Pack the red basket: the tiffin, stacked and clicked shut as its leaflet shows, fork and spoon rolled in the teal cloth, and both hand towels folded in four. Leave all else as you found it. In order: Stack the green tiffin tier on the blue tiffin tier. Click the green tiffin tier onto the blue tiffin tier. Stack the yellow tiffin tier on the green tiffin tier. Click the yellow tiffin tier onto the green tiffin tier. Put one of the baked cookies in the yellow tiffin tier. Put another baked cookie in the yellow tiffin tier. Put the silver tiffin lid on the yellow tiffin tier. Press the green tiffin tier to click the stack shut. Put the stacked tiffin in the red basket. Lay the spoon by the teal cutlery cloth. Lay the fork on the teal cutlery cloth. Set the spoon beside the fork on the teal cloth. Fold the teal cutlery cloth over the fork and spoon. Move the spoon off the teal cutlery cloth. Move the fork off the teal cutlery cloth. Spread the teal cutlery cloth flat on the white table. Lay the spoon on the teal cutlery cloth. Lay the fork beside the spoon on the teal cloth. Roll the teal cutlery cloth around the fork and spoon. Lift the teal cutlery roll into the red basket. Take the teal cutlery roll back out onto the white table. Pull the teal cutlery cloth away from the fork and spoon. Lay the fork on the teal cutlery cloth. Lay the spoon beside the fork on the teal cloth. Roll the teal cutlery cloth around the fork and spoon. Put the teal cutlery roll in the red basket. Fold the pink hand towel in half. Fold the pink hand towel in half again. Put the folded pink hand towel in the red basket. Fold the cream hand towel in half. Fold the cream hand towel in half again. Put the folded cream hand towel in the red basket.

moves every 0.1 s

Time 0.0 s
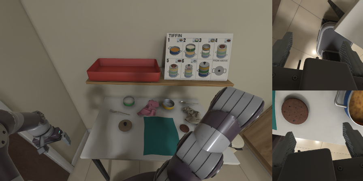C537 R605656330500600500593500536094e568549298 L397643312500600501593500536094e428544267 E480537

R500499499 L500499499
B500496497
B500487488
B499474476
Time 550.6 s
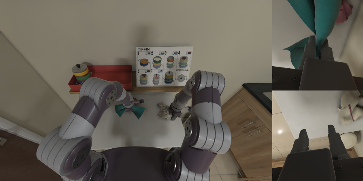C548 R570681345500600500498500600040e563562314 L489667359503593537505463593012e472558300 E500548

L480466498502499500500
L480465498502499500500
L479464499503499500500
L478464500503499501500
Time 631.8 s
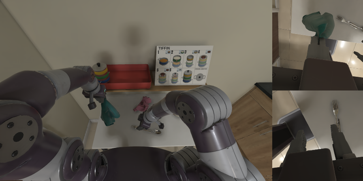C548 R506664320464593510524499597050e540550283 L453615334499597522600500502002e455531259 E500548

R500499499
hold
hold
hold
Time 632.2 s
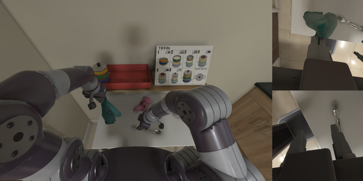C548 R506664320464593509524500597050e540550283 L453615334499597522600500502002e455531259 E500548

hold
hold
hold
R500499501
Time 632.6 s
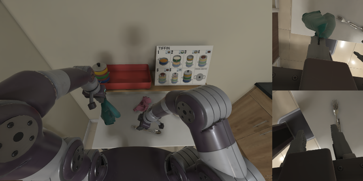C548 R506664320464593509524500597050e540550283 L453615334499597522600500502002e455531259 E500548

hold
hold
hold
hold
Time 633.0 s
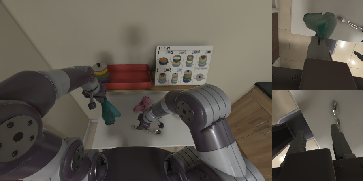C548 R506664321464593509524500597050e540550284 L453615334499597522600500502002e455531259 E500548

hold
hold
hold
hold
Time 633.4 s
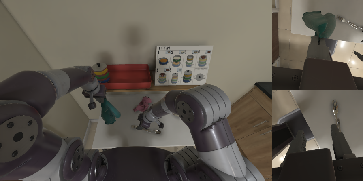C548 R506664321464593509524500597050e540550284 L453615334499597522600500502002e455531259 E500548

hold
hold
hold
hold
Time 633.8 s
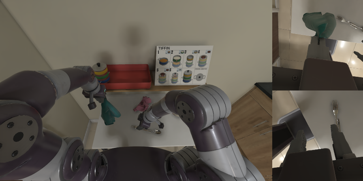C548 R506664321464593509524500597050e540550284 L453615334499597522600500502002e455531259 E500548

hold
hold
hold
hold
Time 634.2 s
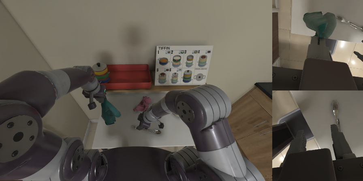C548 R506664321464593509524500597050e540550284 L453615334499597522600500502002e455531259 E500548

hold
hold
hold
hold
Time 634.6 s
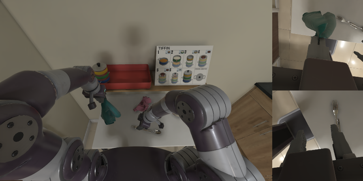C548 R506664321464593509524500597050e540550284 L453615334499597522600500502002e455531259 E500548

hold
hold
hold
hold
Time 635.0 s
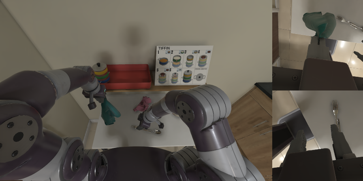C548 R506664321464593509524500597050e540550284 L453615334499597522600500502002e455531259 E500548

hold
hold
R499499499500500502500 L500499499500497499500
R497498499501501503500e501501498 L500499499500493498500
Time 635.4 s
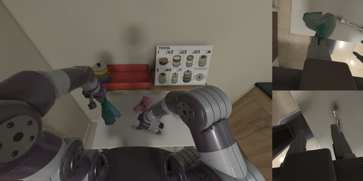C548 R506663321463592510524500597050e540550283 L453615334500597522600499505002e455531259 E500548

R496496498501502504500e501500496 L501499499500488497500
R495495498501502504500e502500495 L501499500500485497500
R494495499502501505500e503500495 L500499500500484497500
R493495499502501505500 L500499499500484496500
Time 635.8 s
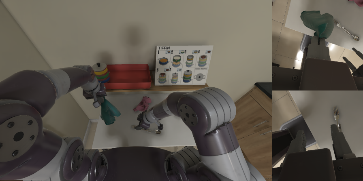C548 R504662320458590512527499596050e541550281 L453614334500598522597495523002e455531259 E500548

R493495498501502505500 L500500499501483496500
R493495498501502505500e501501496 L501500499501483496500
R494495498502502506500e500499499 L501499500500483496500
R494495499502502506500e500499499 L500499500500483496500
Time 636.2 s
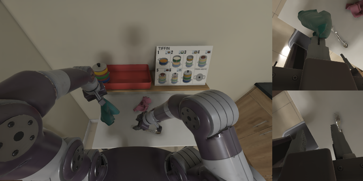C548 R501660320452586515529500596050e542550280 L453615335500597523588489546002e455531259 E500548

R494495499502502505500e500498500 L500500500500483496500e500501500
R494495499501502505500e500498500 L500500499500484496500
R494495498501502505500e500500499 L500499499500484497500
R493494498502501505500e500500498 L501499499500483497500
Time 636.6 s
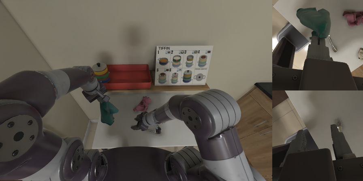C548 R498658320446582519532500595050e542549279 L453615334500597522574485566002e455531259 E500548

R493495498502501505500e500500499 L501499500500483496500
R494495499502502506500e500500500 L501500500500483496500
R494495499501502506500e500500500 L500500500500483496500
R494494499501502505500e499499501 L500500499500484497500e500501500
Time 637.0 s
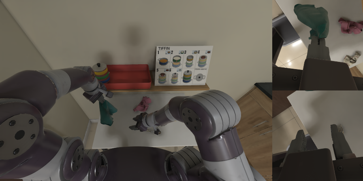C548 R495656319440577522535500594050e542550279 L453615335500597522554481582002e455531260 E500548

R495496498501501504500e499499500 L500499499500487497500
R496497499501501503500 L500499499500491498500
L500499500500495499500
hold
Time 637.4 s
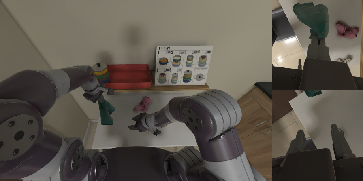C548 R494655319437574524536501593050e542549279 L453615335500598522541480589002e455531259 E500548

hold
hold
hold
L501499499
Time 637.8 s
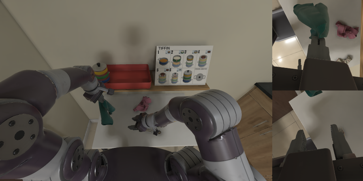C548 R494655319437574524536501593050e542549279 L453615335500598522541480589002e455531259 E500548

hold
hold
hold
hold
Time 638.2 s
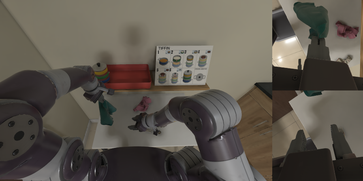C548 R494655319437574524536501593050e542549279 L453615335500598522541480589002e455531259 E500548

hold
hold
hold
hold
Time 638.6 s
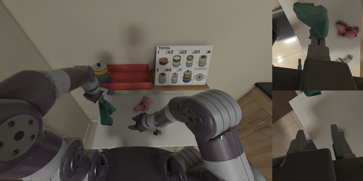C548 R494655319437574524536501593050e542549279 L453615335500598522541480589002e455531259 E500548

hold
hold
hold
hold
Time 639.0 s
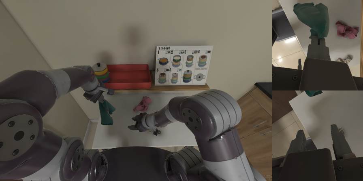C548 R494655319437574524536501593050e542549279 L453615335500598522541480589002e455531259 E500548

hold
hold
hold
hold
hold
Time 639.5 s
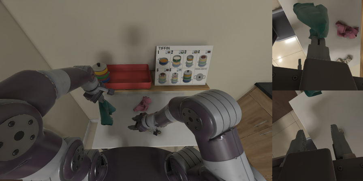C548 R494655319437574524536501593050e542549279 L453615335500598522541480589002e455531259 E500548

hold
hold
hold
hold
R493499504501498502497e496501509
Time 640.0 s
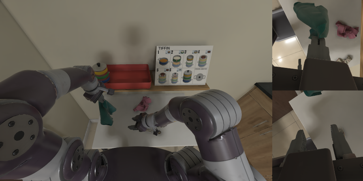C548 R493655319437574524536501593050e542549279 L453615335500598522541480589002e455531259 E500548

R485499509501495504500e491502520 Le500499501
R476500516502493506494e488507527
R470500520502491508489
R466499522503490509500
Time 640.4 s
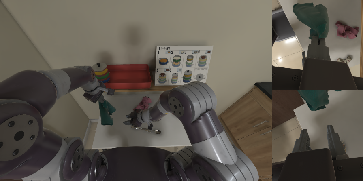C548 R483655326428568518525501597036e537552289 L453615335500598522541480589002e455531259 E500548

R466499522503490509494
R466499521502490509500
R468499521502490509500
R474498517502492508500
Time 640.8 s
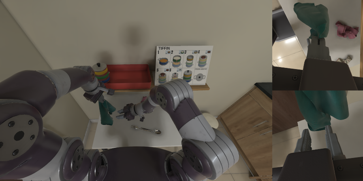C548 R469655335419558508511501599030e531560300 L453615335500598522541480589002e455531259 E500548

R481498512502495506500
R490498506
R497499501501499502497
hold
